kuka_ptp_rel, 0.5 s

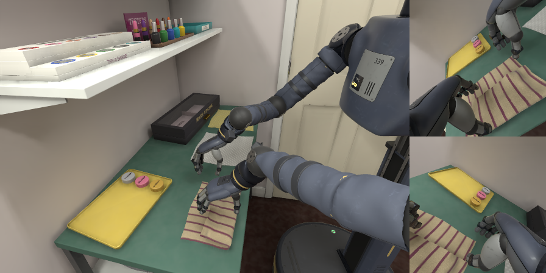R joints 41 9 -55 91 8 -83 69, 574 19 530, 3 18 -98, 98 -18 0, 48, tips 15 15 124, 21 78 126, 4 78 125, -13 79 122, -28 81 110. L joints 72 50 -100 109 34 -52 68, 530 169 517, 0 0 -100, -97 24 0, 78, tips 15 -3 125, 20 -97 127, 4 -94 125, -13 -96 121, -27 -93 108. Torso joints 729. Base. Camera 524 623 1021, 8 -86 -50, -100 -6 -6

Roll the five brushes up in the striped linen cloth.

R: GRIP(48.9)
L: PTP_REL {A1 -1.66, A2 -1.03, A3 0.06, A4 -0.70, A5 -2.07, A6 -0.10, A7 1.50}
L: GRIP(82.1)
L: SET_thumb({thumb_x 0.0, thumb_y 4.6, thumb_z -0.4})
L: SET_middle({middle_x -0.5, middle_y -1.9, middle_z 0.0})
